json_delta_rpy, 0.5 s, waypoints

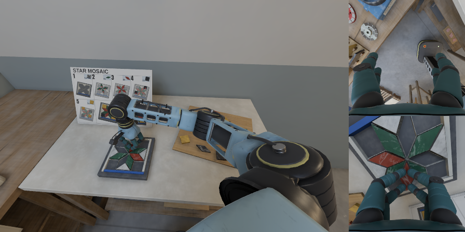R 514 -144 912, 0 0 -100, 91 41 0, 2, tips 19 -9 130, 19 9 130, -19 9 130, -19 -10 130. L 353 442 1158, 0 0 -100, 0 -100 0, 112, tips 19 66 131, 19 -66 131, -19 -66 131, -19 66 131. Base. Head -40 44. Camera 116 -51 1442, 55 -46 -70, -64 -77 0

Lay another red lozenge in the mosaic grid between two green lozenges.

{"right": {"position": {"x": 0.1, "y": -0.4, "z": -2.8}, "rotation": {"roll": 0.0, "pitch": 0.0, "yaw": -2.0}, "grip": 0.00, "thumb": {"thumb_x": 0.0, "thumb_y": 6.0, "thumb_z": -4.0}, "index": {"index_x": 0.0, "index_y": -11.5, "index_z": -7.0}, "middle": {"middle_x": 0.0, "middle_y": -11.5, "middle_z": -7.0}, "ring": {"ring_x": 0.0, "ring_y": 12.5, "ring_z": -7.0}}, "left": {"position": {"x": 0.2, "y": 0.1, "z": -0.1}, "rotation": {"roll": 0.1, "pitch": 0.0, "yaw": 0.0}}, "base": {"forward": 0.0, "left": 0.1, "turn_left": 0.0}}
